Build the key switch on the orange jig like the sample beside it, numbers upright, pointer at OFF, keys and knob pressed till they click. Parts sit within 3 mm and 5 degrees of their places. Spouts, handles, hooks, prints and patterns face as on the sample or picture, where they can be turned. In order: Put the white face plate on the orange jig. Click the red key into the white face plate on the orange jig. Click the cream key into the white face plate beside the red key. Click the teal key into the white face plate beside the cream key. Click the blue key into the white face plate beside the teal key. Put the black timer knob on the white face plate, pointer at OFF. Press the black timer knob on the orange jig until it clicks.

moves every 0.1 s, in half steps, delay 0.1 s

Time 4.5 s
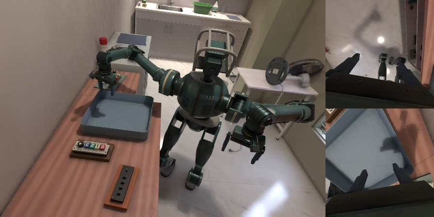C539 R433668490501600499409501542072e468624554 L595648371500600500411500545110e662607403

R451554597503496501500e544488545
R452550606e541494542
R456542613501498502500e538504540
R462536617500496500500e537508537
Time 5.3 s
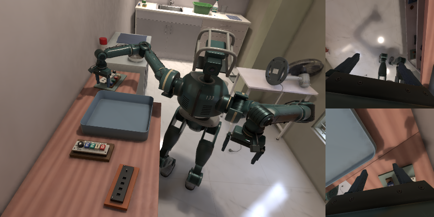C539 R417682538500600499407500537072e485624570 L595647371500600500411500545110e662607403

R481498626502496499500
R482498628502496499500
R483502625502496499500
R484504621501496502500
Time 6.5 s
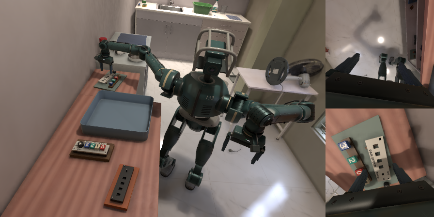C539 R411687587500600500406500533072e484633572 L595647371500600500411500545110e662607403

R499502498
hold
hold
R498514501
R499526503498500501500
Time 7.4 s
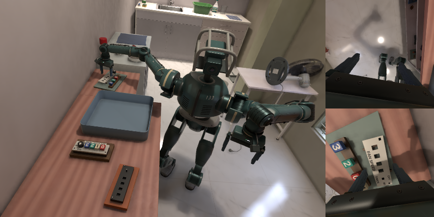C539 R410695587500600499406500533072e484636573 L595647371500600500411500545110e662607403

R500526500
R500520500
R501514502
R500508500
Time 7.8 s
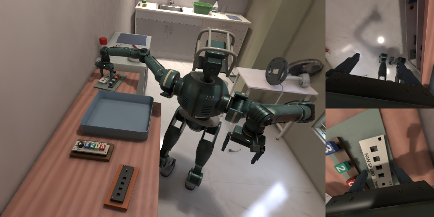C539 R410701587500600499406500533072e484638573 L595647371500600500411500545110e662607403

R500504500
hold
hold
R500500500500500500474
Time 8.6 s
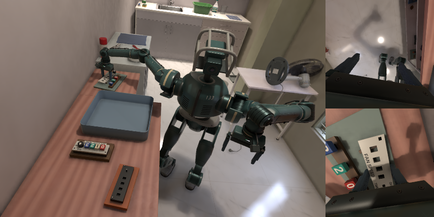C539 R410701587500600499406500533056e484639573 L595647371500600500411500545110e662607403

hold
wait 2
R500488500
R500476500
R500464500
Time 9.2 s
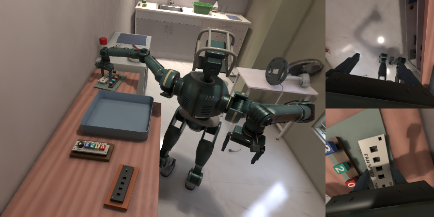C539 R410698587500600499406500533056e484638573 L595647371500600500411500545110e662607403

R502456499
R502454493
R501452485e505472494
R503450463
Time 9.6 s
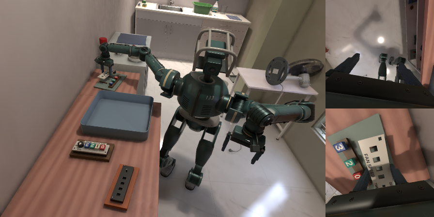C539 R411687585500600499406500533056e485633573 L595647371500600500411500545110e662607403

R507448443
R509458430
R511474423
R508488434
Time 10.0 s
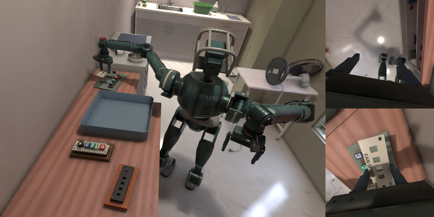C539 R413680571500600500406500533056e488627572 L595647371500600500411500545110e662607403

R506496454
R503498476
hold
R500500500
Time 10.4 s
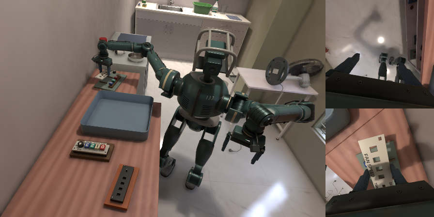C539 R413679565500600499406500533056e488626572 L595647371500600500411500545110e662607403

hold
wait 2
B504502501
B515506503
B530512506
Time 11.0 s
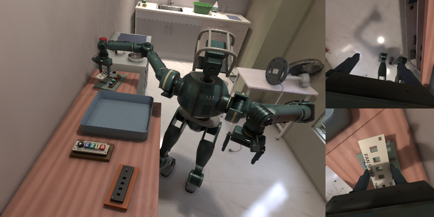C539 R413680564500600499406500533056e487626569 L595647370500600500411500545110e662607400

B541516508
B544517508
B539515507
B526510505
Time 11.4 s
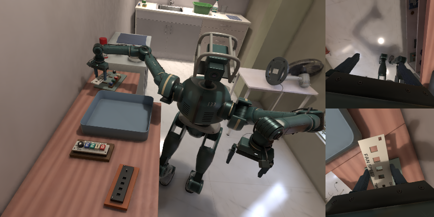C539 R410679538500600499405500531056e484626548 L596648349500600500410500543110e662607383

B510504502
hold
hold
hold
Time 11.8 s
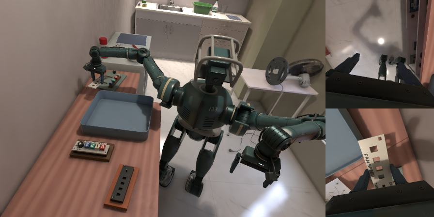C539 R409679535500600499405500530056e484626545 L596647347500600500409500542110e662607381

hold
hold
R503500482
R508500460
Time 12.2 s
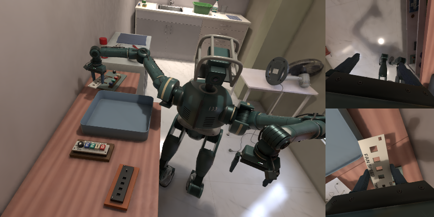C539 R409679534500600499405500530056e484626545 L596647347500600500409500542110e662607381

R514502431
R517502409
R519504389500498500500
R522504379498496501500
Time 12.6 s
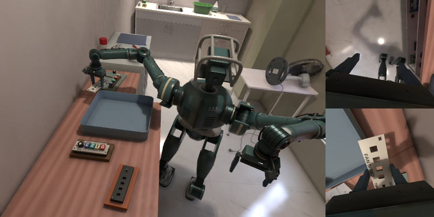C539 R412680518500600500405500530056e482625543 L596647347500600500409500542110e662607381

R524504377497496499500
R522504379
R522504378500496500500
R524504377
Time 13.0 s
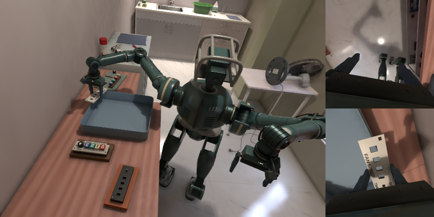C539 R417681491500600500404500528056e474625537 L596647347500600500409500542110e662607381

R524504377498496501500
R524504379497496499500
R527504380
R530502383500498500500
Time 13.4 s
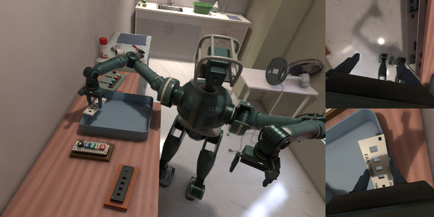C539 R423681464500600500403500525056e461633525 L596647347500600500409500542110e662607381

R532502389498496501500
R533504399
R533502406499498498500e457616392
R534500409e472568398
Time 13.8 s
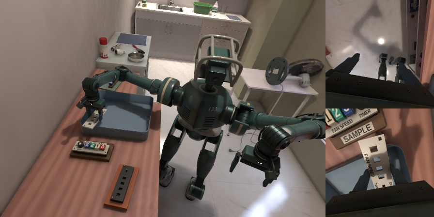C539 R430682441500600499403500523056e449656505 L596647347500600500409500542110e662607381

R536498409500496500500e482522411
R542498403e487502414
R549500392498496501500e492498404
R552500387498496501500e499496398
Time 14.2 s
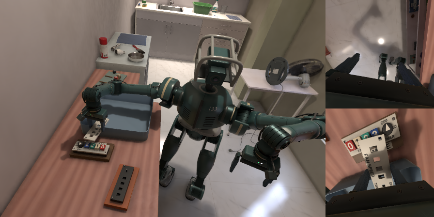C539 R440682417500600500402500521056e446659484 L596647347500600500409500542110e662607381

R552500387500496500500e505482398
R552500387500496500500e511462402
R554500386497496499500e516452407
R553500389e525452408 Le501498502
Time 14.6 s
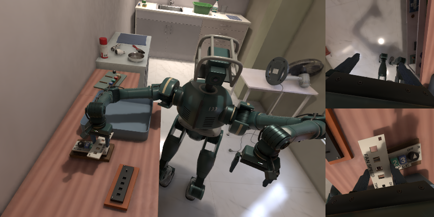C539 R450682395500600501402500518056e448652462 L596647347500600500409500542110e662607381

R551502391498498501500e536464402
R547504399
R542506413497498499500
R530510436
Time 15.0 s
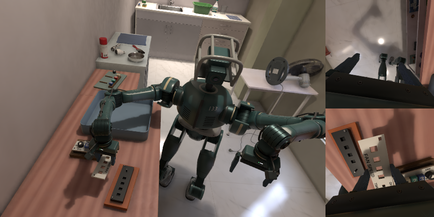C539 R461682370500600500401500517056e457647442 L596648347500600500409500542110e662607381

R520512456
R509514476500500500500
R504512492
R500510500
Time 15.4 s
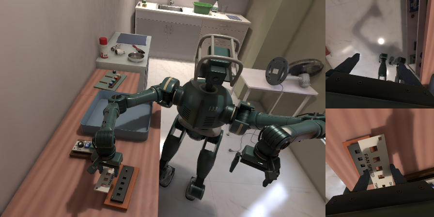C539 R464684363500600500401500517056e461648436 L596647347500600500409500542110e662607381

R501508502
hold
R500502500
hold
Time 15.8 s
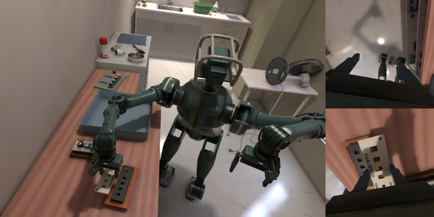C539 R464686364500600500401500517056e461648437 L596647347500600500409500542110e662607381

hold
R500500500
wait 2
R516500499
R532502496
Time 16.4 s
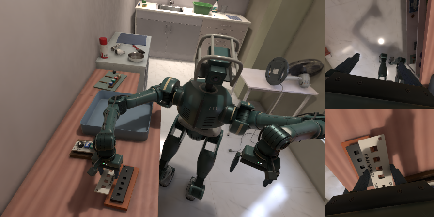C539 R465686364501600500401501517056e461648437 L596647347500600500409500542110e662607381

R551504494
R559506494
R553508494
R536510495
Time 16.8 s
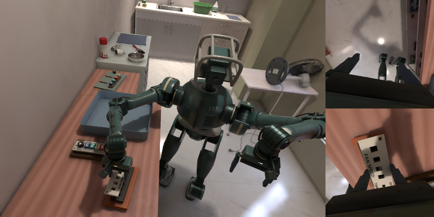C539 R477687362500600500401500517056e463650434 L596647347500600500409500542110e662607381

R518508496500500500500
R506508498
R500510500
R500514500
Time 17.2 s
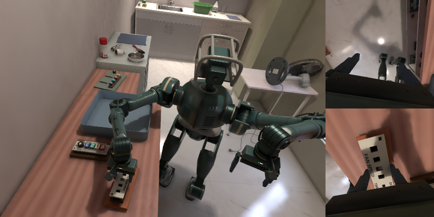C539 R479690362500600500401500517056e464651433 L596647347500600500409500542110e662607381

R500514500
R500510500
R498506501
R498504501
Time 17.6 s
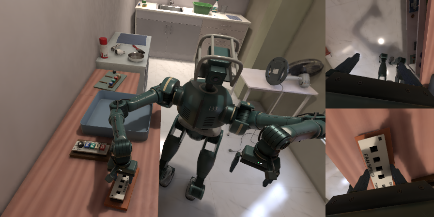C539 R479692362500600500401500517056e463652433 L596647347500600500409500542110e662607381

R500502500
hold
R500500500
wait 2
R500500500
R500502500
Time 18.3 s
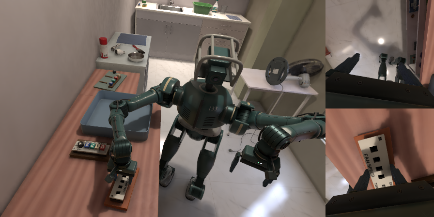C539 R479692362500600500401500517056e463653434 L596647347500600500409500542110e662607381

R500504500503500501500
R500506500e501494497
R500508500500500500500
R500506500
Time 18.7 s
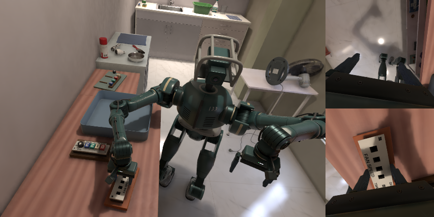C539 R479694362500600501401500517056e463652433 L597648347500600500409500542110e662607381

R500504500
hold
hold
hold
R501502502500500500510
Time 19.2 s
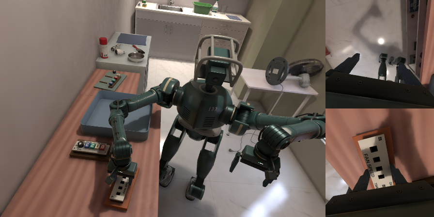C539 R479694362500600501401500517056e463653433 L596647347500600500409500542110e662607381

R501500502500500500508
R500500500
hold
R500490500
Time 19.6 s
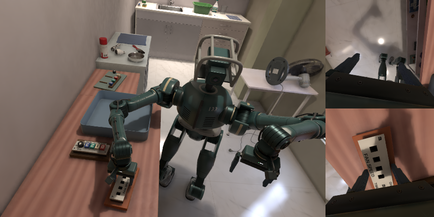C539 R479695362500600501401500517064e463653434 L596647347500600500409500542110e662607381

R498474501
R490458514
R474448538
R453452563500500500478
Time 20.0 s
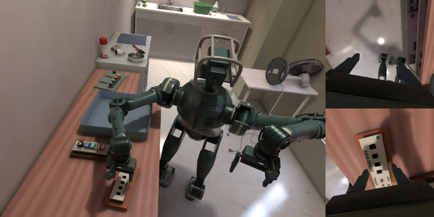C539 R476686366500600500401500517064e461649437 L596648347500600500409500542110e662607381

R438466587e448474586
R430482598e447476603
R430494602500502500500
R428500603
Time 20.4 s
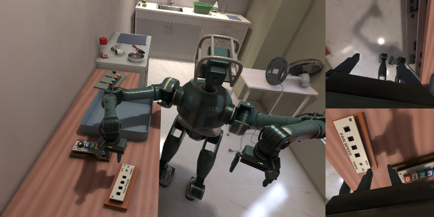C539 R462682386500600500401500517042e450646457 L596647347500600500409500542110e662607381

R427500601
R427500601
R428500603
R430498604500502500500
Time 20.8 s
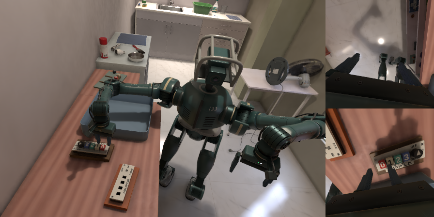C539 R444682412500600500402500517042e446648481 L596647347500600500409500542110e662607381

R432500603
R435500607
R441500611
R448500613503502501500
